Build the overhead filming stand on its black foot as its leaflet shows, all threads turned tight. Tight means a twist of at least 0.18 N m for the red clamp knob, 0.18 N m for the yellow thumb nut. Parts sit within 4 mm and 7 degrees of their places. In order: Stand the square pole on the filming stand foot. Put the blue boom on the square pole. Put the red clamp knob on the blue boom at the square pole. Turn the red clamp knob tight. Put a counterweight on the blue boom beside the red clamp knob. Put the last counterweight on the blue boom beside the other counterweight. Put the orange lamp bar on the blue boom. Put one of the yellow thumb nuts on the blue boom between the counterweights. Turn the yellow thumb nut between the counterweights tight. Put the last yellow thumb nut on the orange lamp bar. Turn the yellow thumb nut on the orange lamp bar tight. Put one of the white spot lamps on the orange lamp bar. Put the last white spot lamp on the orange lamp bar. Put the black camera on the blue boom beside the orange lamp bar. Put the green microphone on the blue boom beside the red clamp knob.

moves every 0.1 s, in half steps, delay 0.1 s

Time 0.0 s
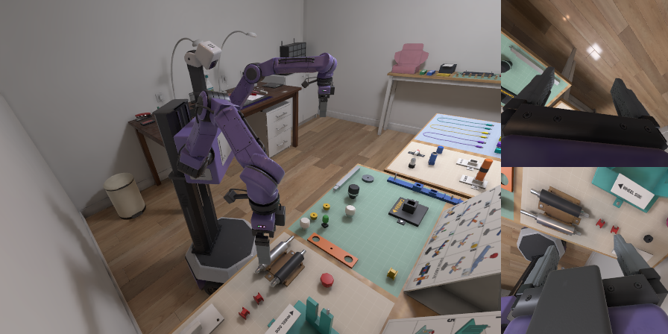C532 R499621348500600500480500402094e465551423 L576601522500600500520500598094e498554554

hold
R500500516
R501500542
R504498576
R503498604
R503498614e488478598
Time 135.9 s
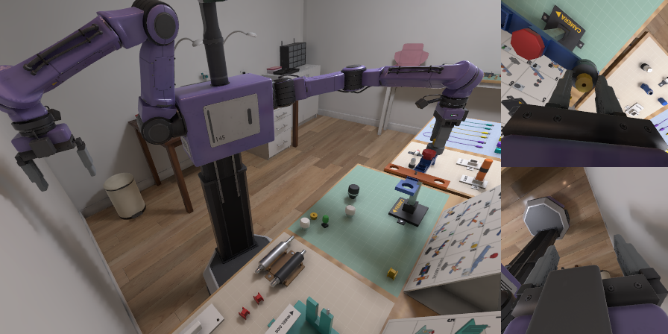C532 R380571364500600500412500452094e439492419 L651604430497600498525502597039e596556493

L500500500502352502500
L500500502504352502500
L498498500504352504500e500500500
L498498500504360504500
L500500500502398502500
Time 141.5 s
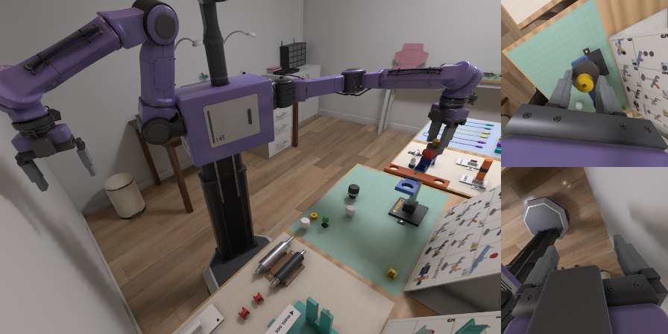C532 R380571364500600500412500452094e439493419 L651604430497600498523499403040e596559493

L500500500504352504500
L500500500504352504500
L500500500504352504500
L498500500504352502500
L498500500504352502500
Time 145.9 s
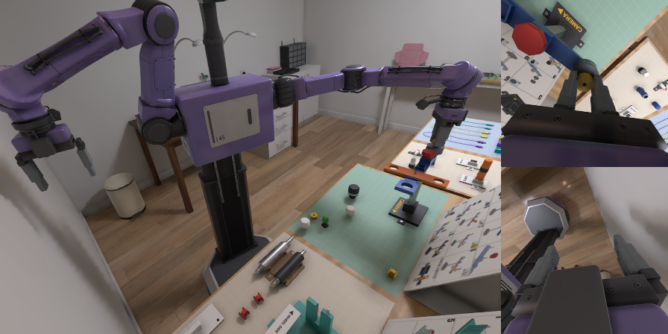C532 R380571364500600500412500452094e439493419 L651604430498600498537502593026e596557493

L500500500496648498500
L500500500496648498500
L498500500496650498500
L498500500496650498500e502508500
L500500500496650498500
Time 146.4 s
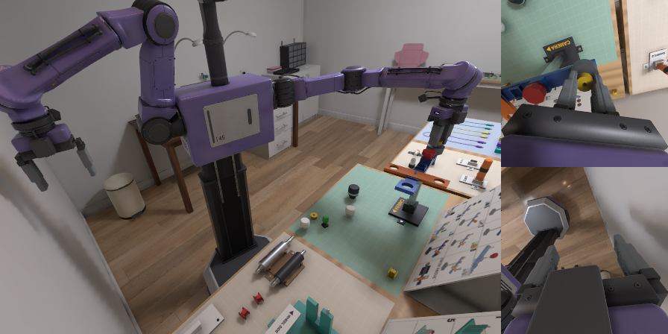C532 R380571364500600500412500452094e439492419 L652604430498600498599502517026e596558493

L500500500496648498500
L500500500496648498500
L500500500496648498500
L500500500496648498500
L500500500496648498500e502510500
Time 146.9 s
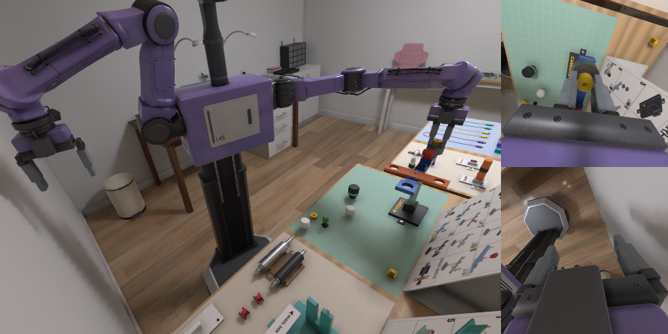C532 R380571364500600500412500452094e439493419 L651604430498600498566500425026e596559493

L500500500496648498500
L500500502496648498500
L500500500496648496500
L500500500496648496500
L500500500496648496500
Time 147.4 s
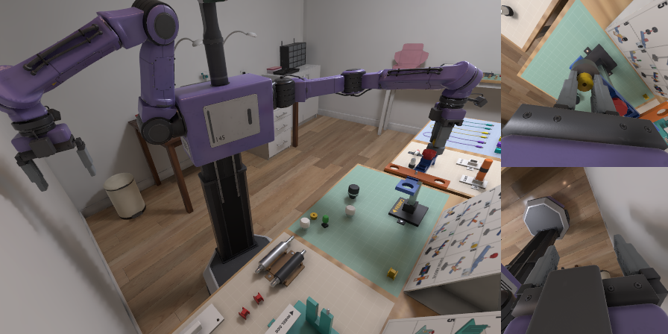C532 R380571364500600500412500452094e439493419 L652604430498600498470497405026e596560493

L500500500496650496500e502508500
L500500500496642496500
L500500500498604498500
L500500500498552498514
L500500500500480500500
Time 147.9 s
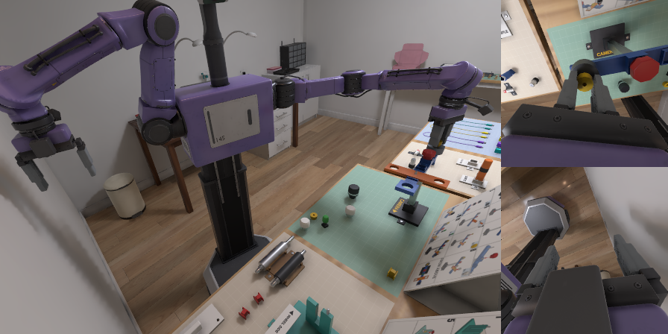C532 R380571364500600500412500452094e439493419 L651604430498600498405497470026e596561493

L500500500502420502500
L500500500502382502500
L500500500504364502500
L500500500504358502500e500498502
L498500500504354504500
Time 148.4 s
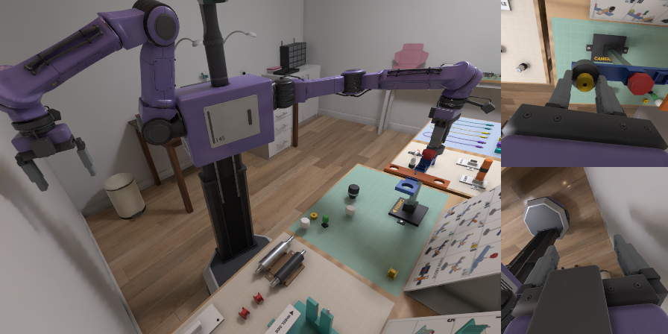C532 R380571364500600500412500452094e439493419 L652604430498600498427497432040e596560493

L500498500502354504500
L500498500502354504500
L500498500504354502500
L500500500504354502500e502498500
L498500500504354504500
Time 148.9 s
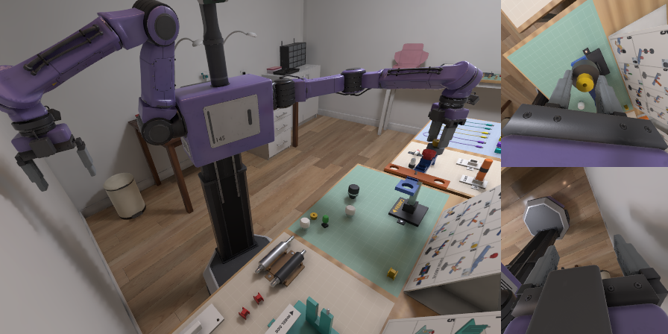C532 R380571364500600500412500452094e439493419 L652604430498600498518498402040e596559493

L500500500504356504500
L500500500504356504500
L500500500504354504500
L500500500504354502500e500500502
L500500500504354502500
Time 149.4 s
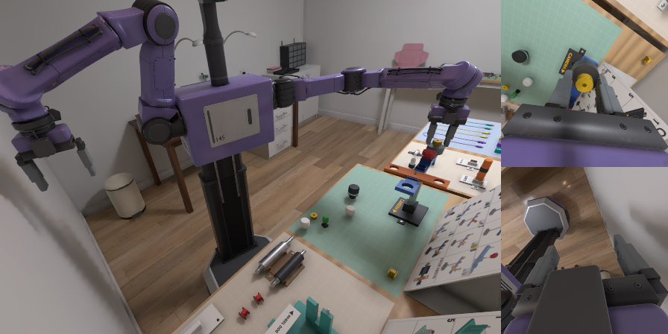C532 R380571364500600500412500452094e439493419 L652604430498600498593502462040e596558493

L500500500504354502500
L500500500502362504500
L498500500502400502500
L498498500500442502500
hold
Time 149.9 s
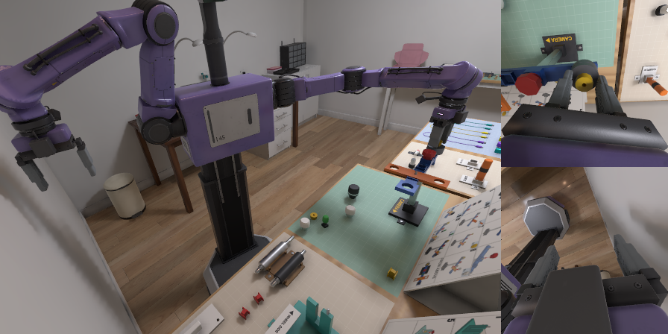C532 R380571364500600500412500452094e439492419 L652604430498600498585503553040e596558493

hold
L500500500
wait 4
L500498500
hold
L500498500502500500460
